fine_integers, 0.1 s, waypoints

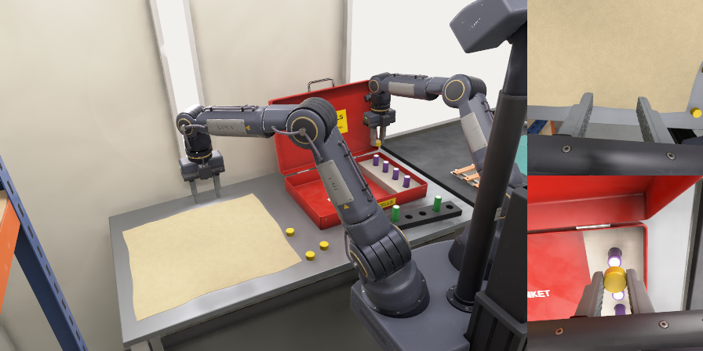R 619 -188 138, 0 0 -100, 0 -100 0, 26. L 422 514 225, 0 0 -100, -1 -100 0, 50. Base. Camera -533 676 826, 82 -28 -50, -37 -93 -8
61909,-18793,13777,-31403,-58,-13,2552,42155,51442,22512,31380,-168,3,5050,0,0,0

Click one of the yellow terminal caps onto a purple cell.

61695,-18581,11187,-31434,-13,-64,0,42153,51490,22488,31418,3,2,5050,11,34,3
